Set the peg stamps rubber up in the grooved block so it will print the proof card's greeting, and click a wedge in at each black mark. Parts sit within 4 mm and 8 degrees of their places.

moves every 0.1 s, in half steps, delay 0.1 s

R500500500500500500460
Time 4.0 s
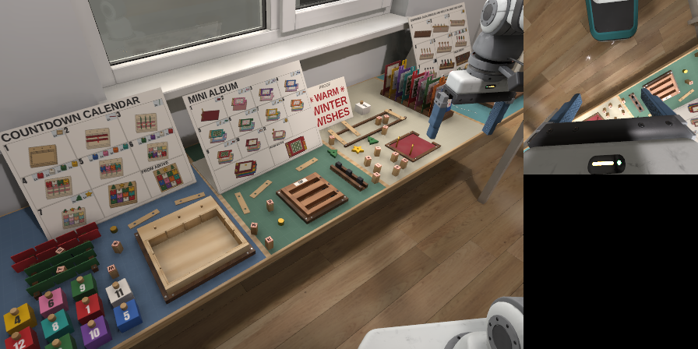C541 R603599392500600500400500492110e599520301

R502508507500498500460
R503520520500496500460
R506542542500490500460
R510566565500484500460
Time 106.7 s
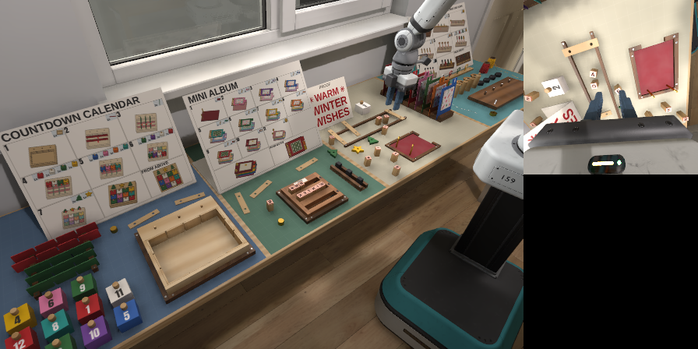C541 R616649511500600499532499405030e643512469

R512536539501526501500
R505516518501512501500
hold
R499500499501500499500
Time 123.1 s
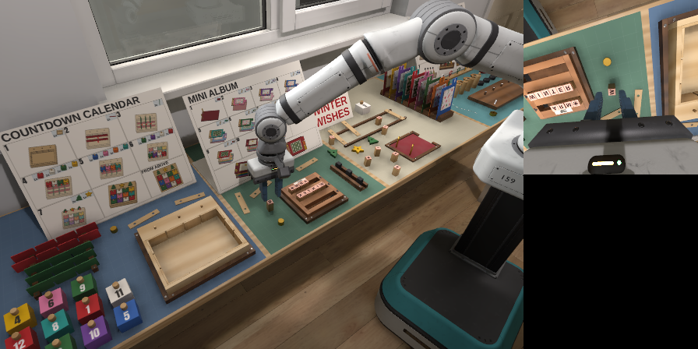C541 R505658409500600500408500461030e585553411

hold
hold
R500508500
R501520501
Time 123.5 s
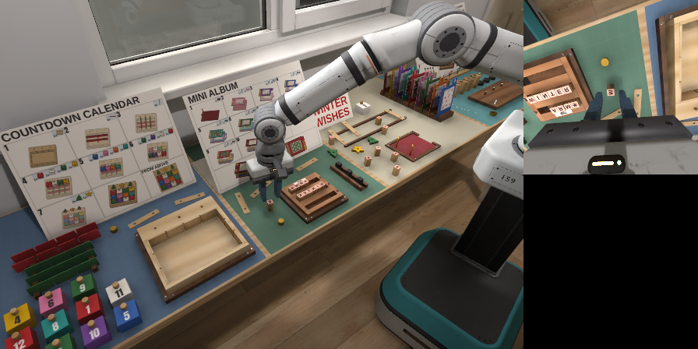C541 R505658409500600500407500462030e585553411

R501526501
R501524501
R500520500
R500516500
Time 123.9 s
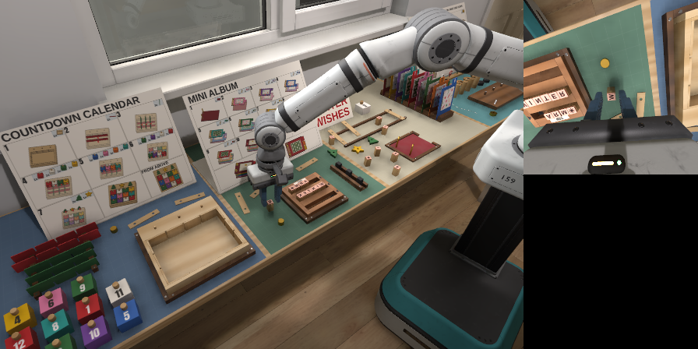C541 R505664409500600500407500462030e584556411

R500512500
R500506500
hold
hold
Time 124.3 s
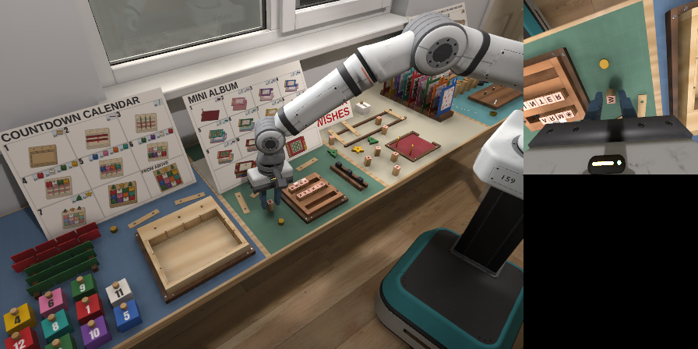C541 R505666409500600500407500462030e584558411

R500500500500500500477
hold
hold
hold
hold
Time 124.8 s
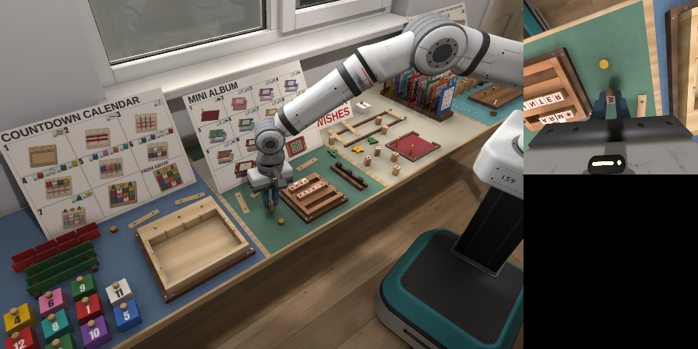C541 R505666409500600500407500462016e584558411

hold
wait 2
R501484501
R501464501
R503432503500496500500
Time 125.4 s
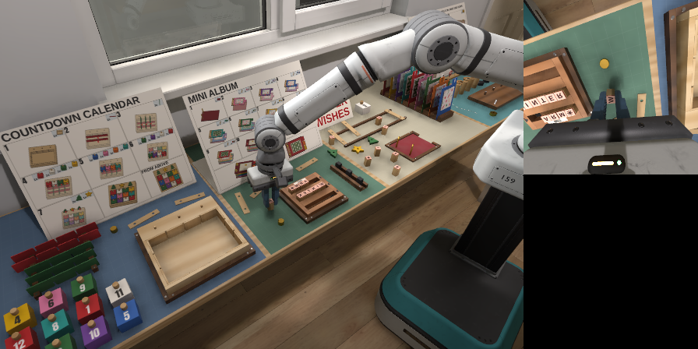C541 R505664409500600500407500462015e584557411

R507408504500488500500
R519408512500470500500
R532426522500450500500
R544456532500428500500
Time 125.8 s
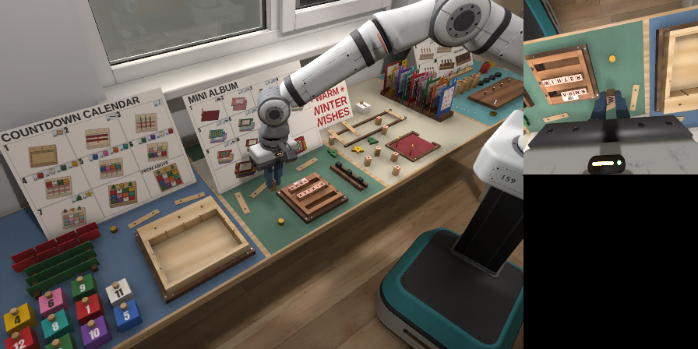C541 R508646411499600500415499448015e589544412

R553480540501410499500
R559496543501402499500
R559504543501400499500
R559516543500400500500
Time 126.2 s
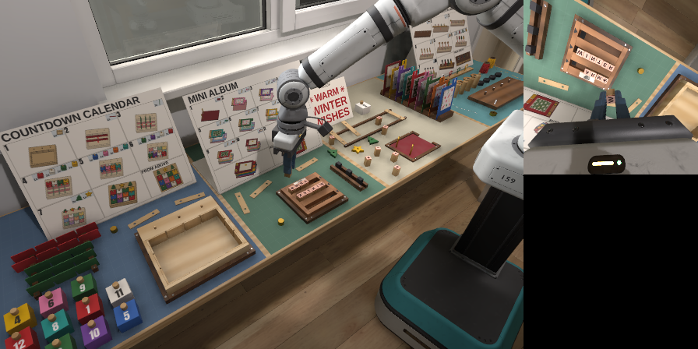C541 R520642420500600500466500406015e596532416

R559530543500402500500
R553546540501410499500
R546552533503422500500
R533544523501444501500
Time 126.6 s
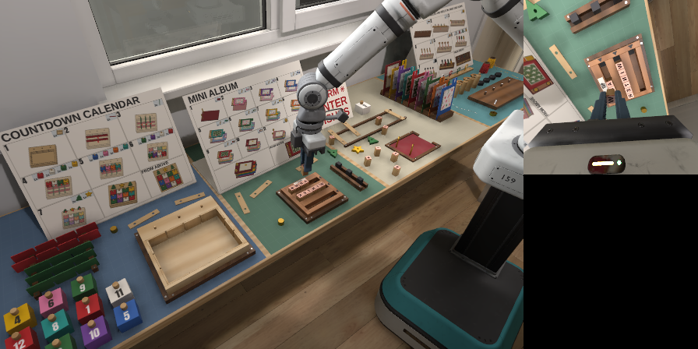C541 R532650428500600500535500406015e599527421

R521526515500466500500
R510510507500482500500
R501504501
hold
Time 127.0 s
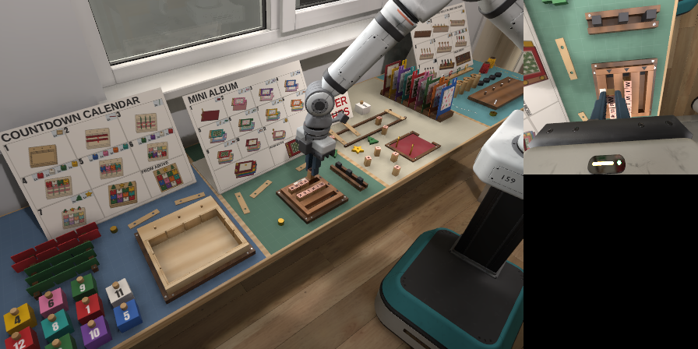C541 R536655431500600500556500417015e599528423

hold
R500506500
R500514500501502499500
R499520499
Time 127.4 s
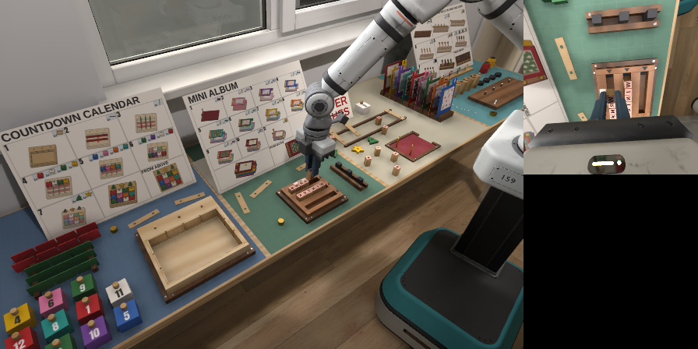C541 R536656431500600500556500417015e599529423

R499524499500500500500
R499522499
R499520499
R499518499
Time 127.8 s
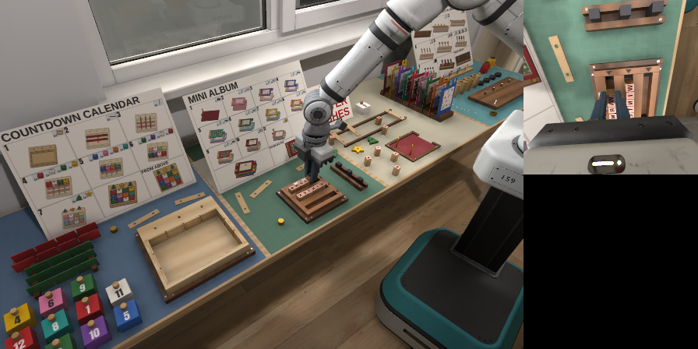C541 R535661431500600500555500417015e596532423

R500516500
R500510500
R500506500
hold
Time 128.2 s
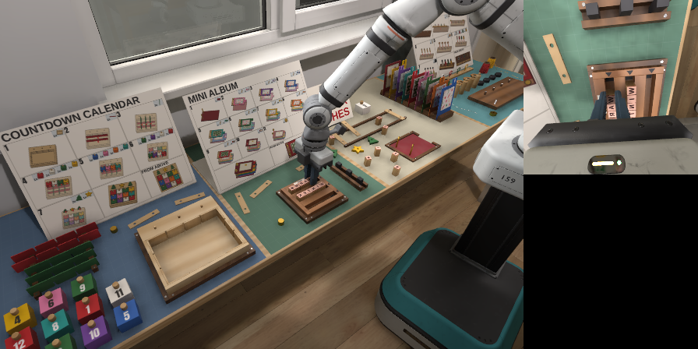C541 R535664431500600500555500417015e595534423

hold
R500500500500500500512
hold
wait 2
R500500500
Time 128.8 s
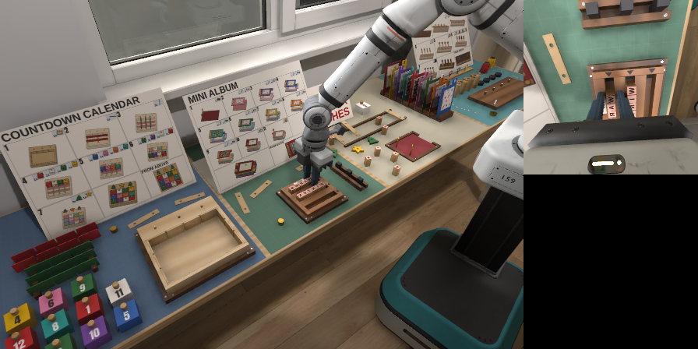C541 R535664431500600500555500417027e595534423

hold
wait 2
R500486500
R501470501
R511454505500502500500
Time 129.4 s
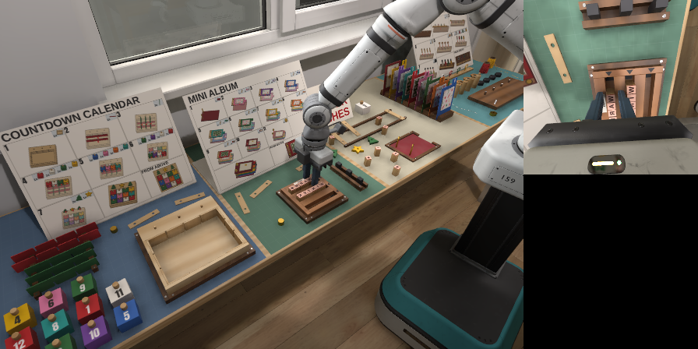C541 R535662431500600500555500417027e595534423

R526448514500506500503
R551462527500514500500
R576484542500518500500
R599496553500522500500
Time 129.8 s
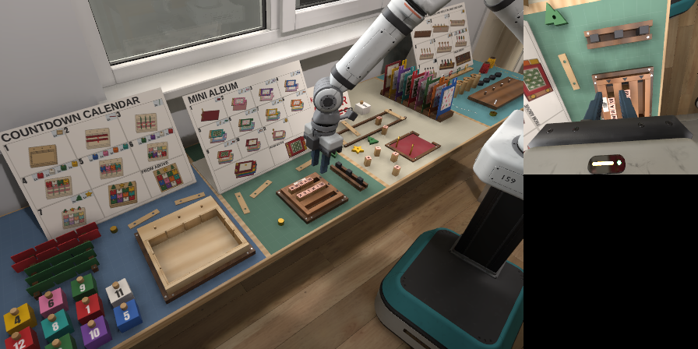C541 R544653435500600500549500413030e602525425

R611500560500526500500
R617504563499528499500
R616508562499528499500
R603516555501524499500
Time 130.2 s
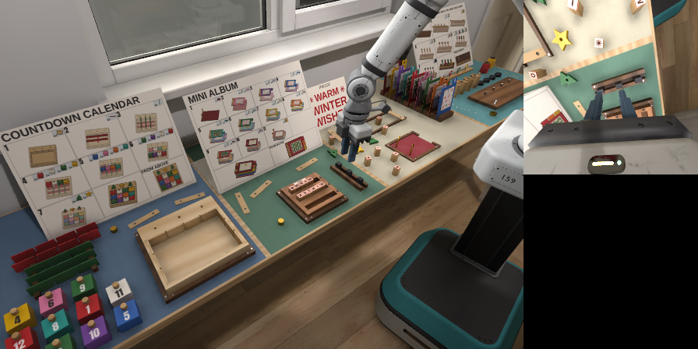C541 R568654448500600499531500405030e612516433

R589520546501520499500
R561518534501514499500
R539512521501508499500
R517506508501504499500
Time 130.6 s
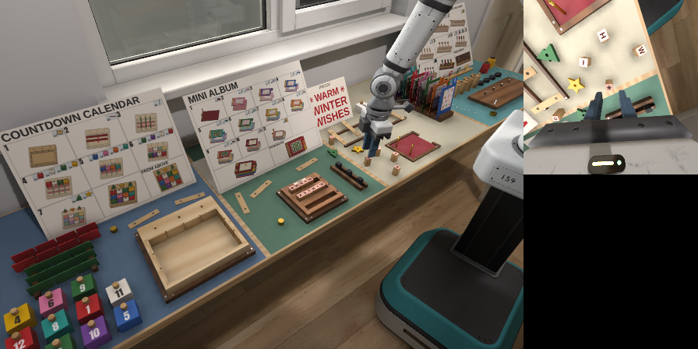C541 R585657457500600500518500402030e617513441

R503502503
hold
R500500500
R500502500
R500510500
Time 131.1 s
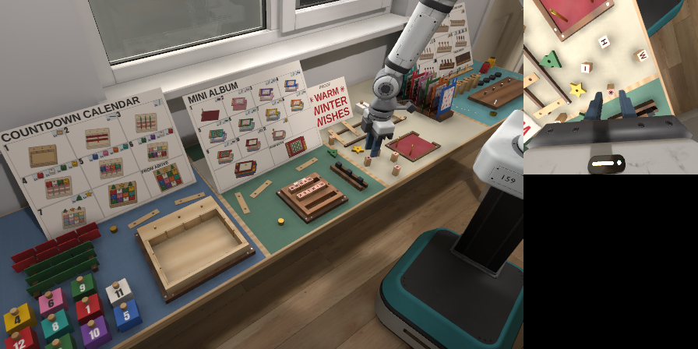C541 R586658457500600500517500401030e618513442

R500520500
R500524500
R500526500
R499522499
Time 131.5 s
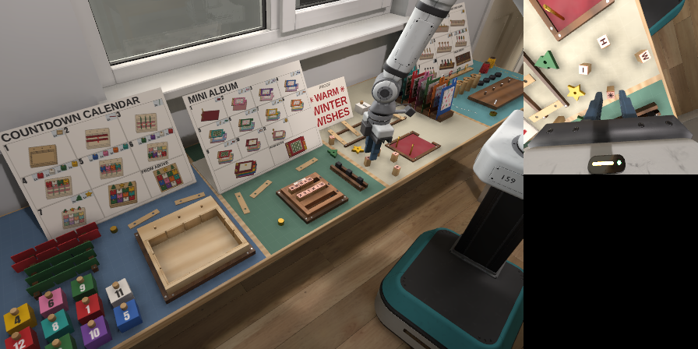C541 R586662457500600500517500401030e615516443

R500518500
R500510500
R500504500
R500502500
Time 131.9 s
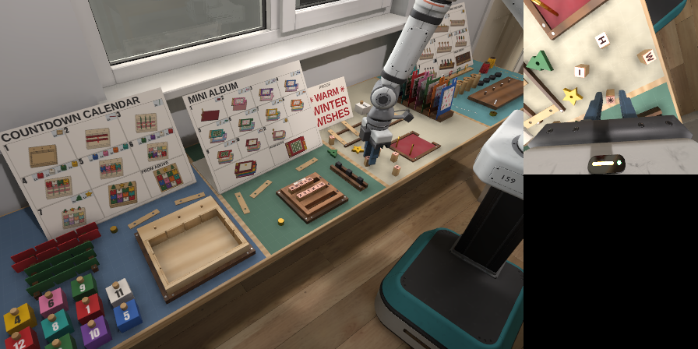C541 R586666457500600500517500402030e613519444

hold
R500500500500500500477
hold
hold
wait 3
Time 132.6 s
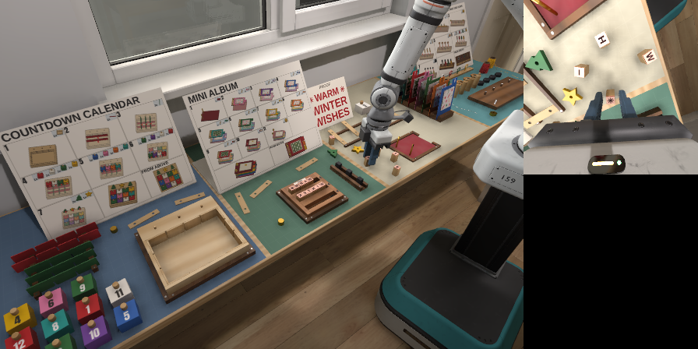C541 R586666457500600501517500402030e612519444

hold
hold
hold
hold
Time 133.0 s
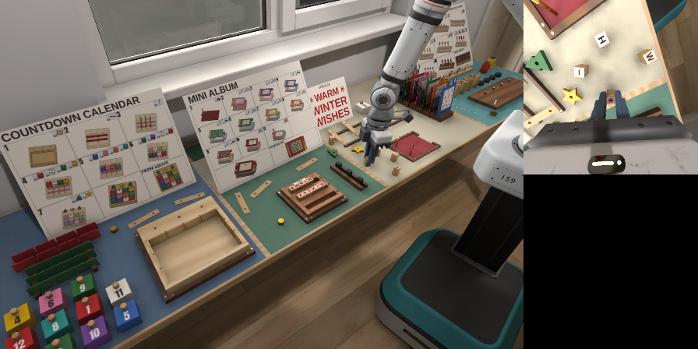C541 R586666457500600501517500402015e612519444

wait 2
R500484500
R500466500
R496440499
R487426493499498499500
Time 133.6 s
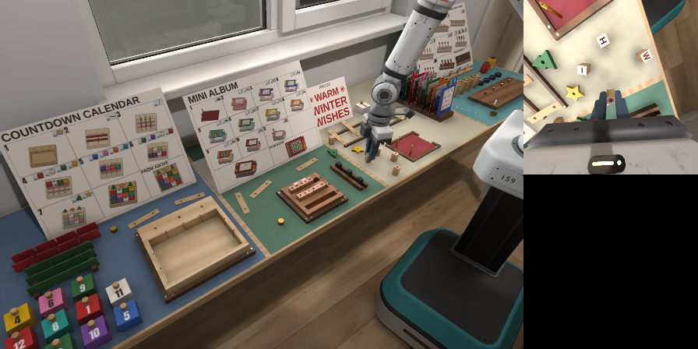C541 R586661457500600501517500401015e615516443

R467434482499492499500
R443454470500484500500
R414478456500478500500
R394494445499474501500
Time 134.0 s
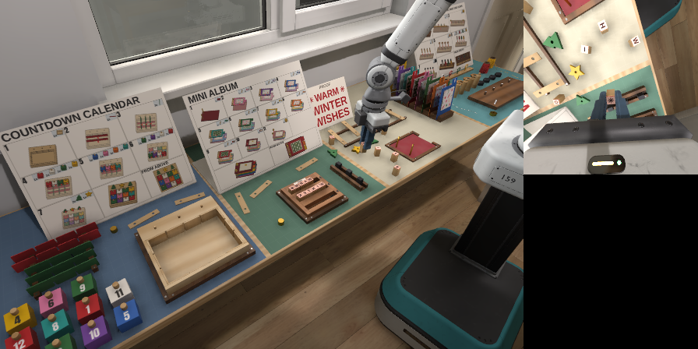C541 R576648453500600500526500403015e621509437

R384504438499470501500
R384510438499470501500
R394522443499474501500
R410530452499478501500
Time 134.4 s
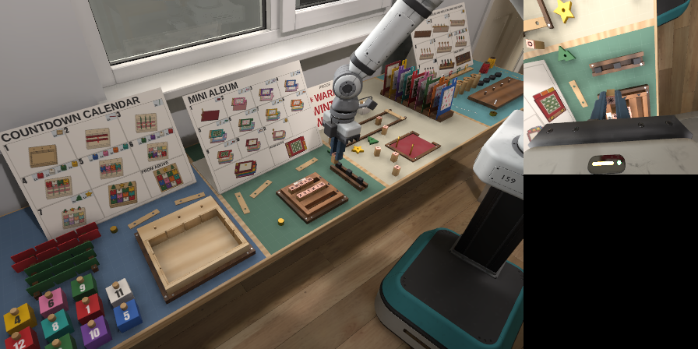C541 R552650440500600500546500411015e610517429

R436528469499482501500
R460520481500490503500
R483510492501496501500
R497502497500498500500
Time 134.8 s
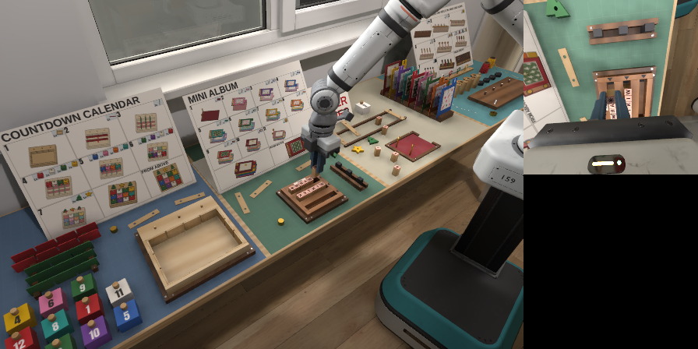C541 R539655433500600500555500417015e601526425

hold
hold
R500508500
R500516500
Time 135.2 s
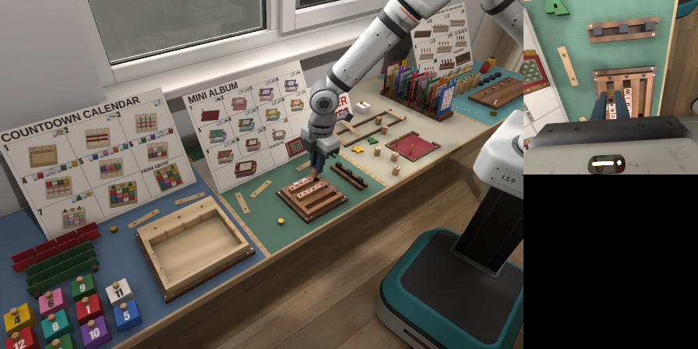C541 R539655433500600500556500417015e600527425

R499522501
R499522501
R499522499
R499522499
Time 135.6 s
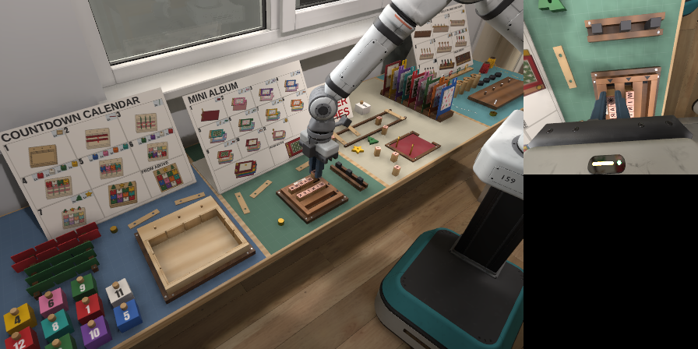C541 R539660433500600500556500417015e598529425

R499518499
R500514500
R500510500
R499506499
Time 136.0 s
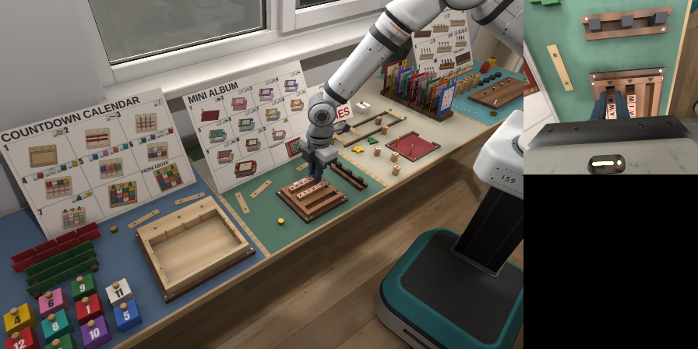C541 R539664433500600500556500417015e596532425

hold
hold
hold
R500500500500500500512
hold
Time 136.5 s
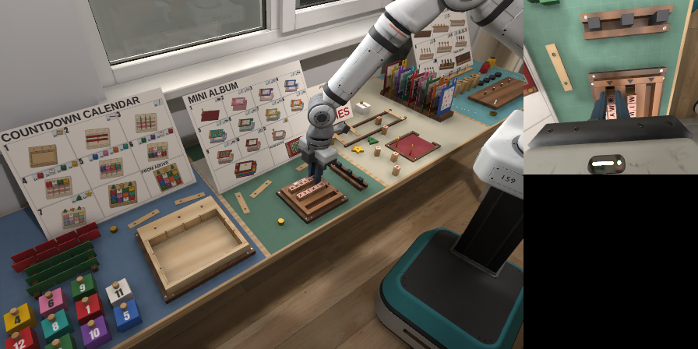C541 R539664433500600500556500417015e596533425

hold
hold
hold
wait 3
R500484500
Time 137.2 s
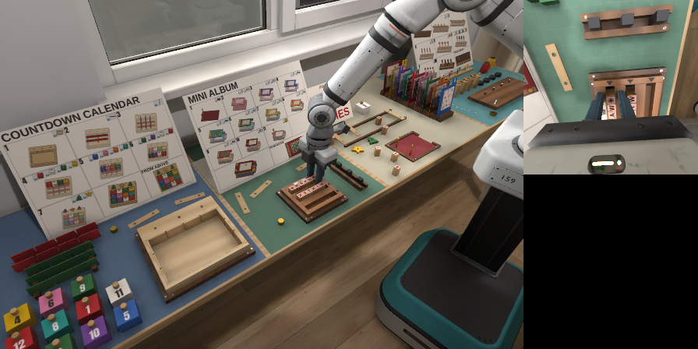C541 R539664433500600500556500417027e596533425

R503460503500502500500
R514426511500508500500
R529398525500516500503
R550386549500530500500
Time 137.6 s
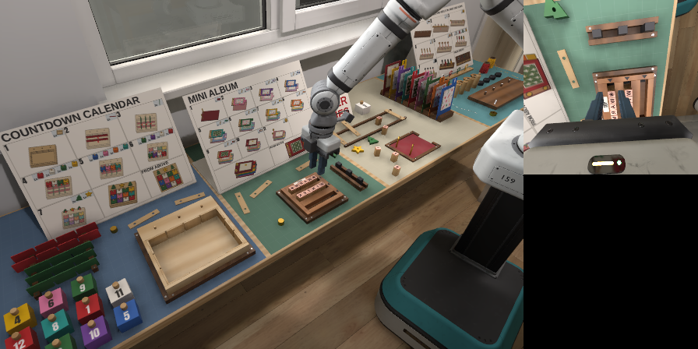C541 R540653435500600500552500415027e600527425

R573394571500544500500
R585426590500552500500
R588458602499558499500
R584484612500560497500
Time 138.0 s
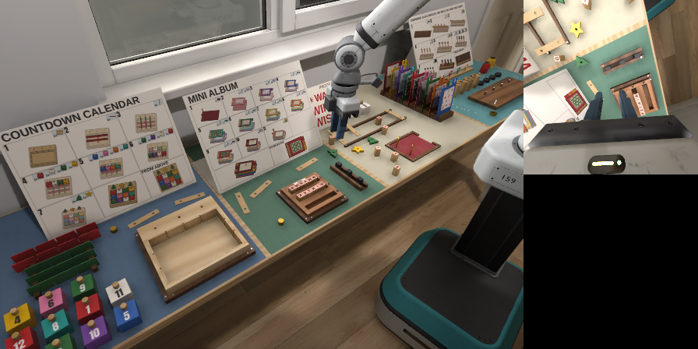C541 R557633451499600500521500402030e618510430

R580496619500562497500
R573502623501562499500
R565502626501560499500
R556502629500560500500
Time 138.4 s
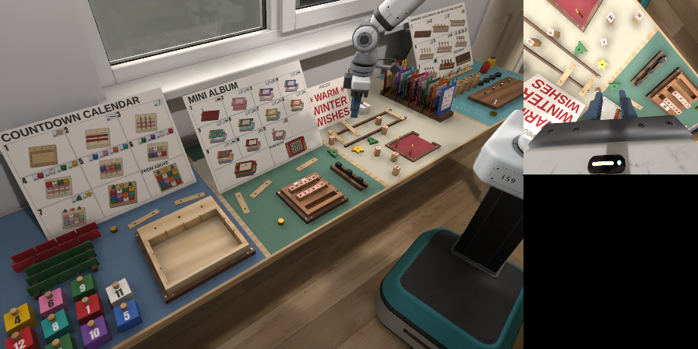C541 R573632476499600500475500403030e628506442

R549502633500562500500
R544502636501562499500
R536502638501560499500
R528502638501560499500
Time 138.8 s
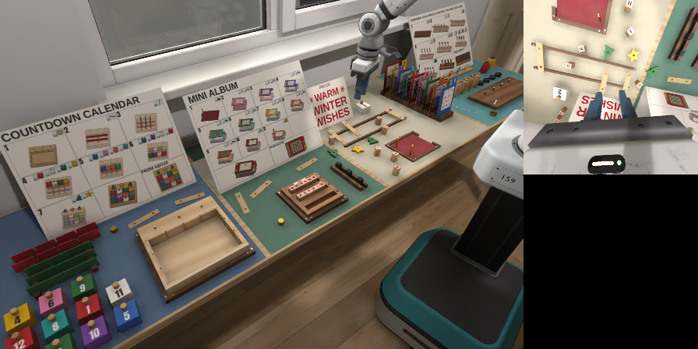C541 R584632505499600500434499424030e633509456

R522502641501560499500
R514502641500560500500
R510504640500560500500
R505512630501556499500
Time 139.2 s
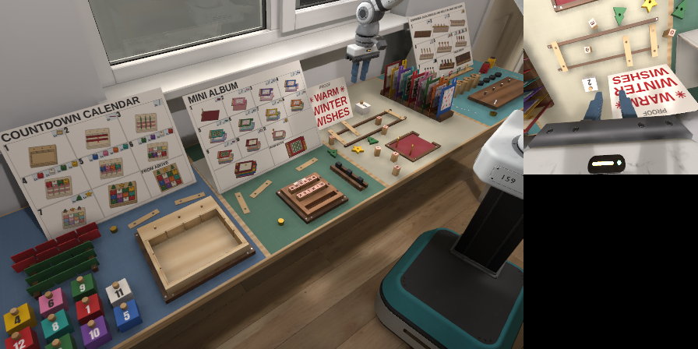C541 R588632535500600499408499461030e634519472

R499526616501550499500
R496552585501536501500
R498578554501524501500
R498592526
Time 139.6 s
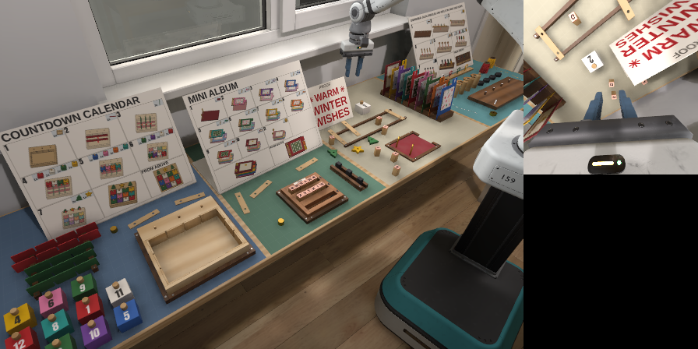C541 R588640557500600499400500493030e633537486

R497592509
R499570499503500500500
R499542499
R499518499
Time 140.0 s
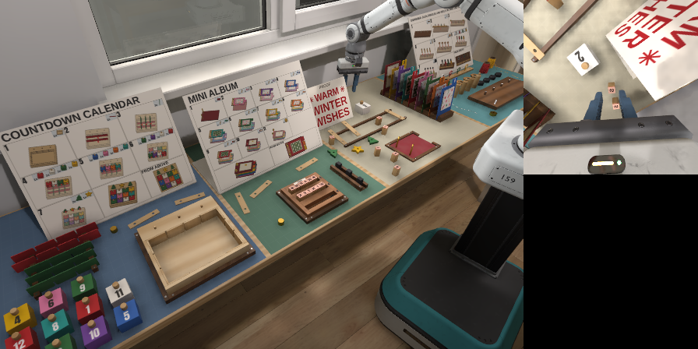C541 R588657559500600500400500496030e630549492

R500506500
hold
hold
R499510499
R499520499
